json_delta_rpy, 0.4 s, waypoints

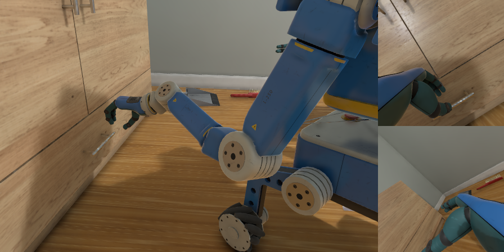R 489 -347 332, 57 82 -6, 81 -57 -11, 96, tips 15 -12 123, 21 106 124, 4 106 125. L 675 298 153, 52 12 -84, -66 -57 -49, 28, tips 15 -25 124, 21 -68 125, 4 -69 125. Base. Camera -113 720 519, 67 -62 -40, -68 -73 -1

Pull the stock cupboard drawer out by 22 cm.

{"right": {"position": {"x": 0.1, "y": 0.1, "z": 0.1}, "rotation": {"roll": -0.1, "pitch": 0.0, "yaw": 0.0}}, "left": {"position": {"x": 21.9, "y": 12.2, "z": -29.6}, "rotation": {"roll": 14.0, "pitch": 2.5, "yaw": 4.1}, "thumb": {"thumb_x": 0.1, "thumb_y": 0.2, "thumb_z": 0.0}, "index": {"index_x": 0.0, "index_y": -0.3, "index_z": 0.3}, "middle": {"middle_x": 0.0, "middle_y": 0.4, "middle_z": 0.2}}}
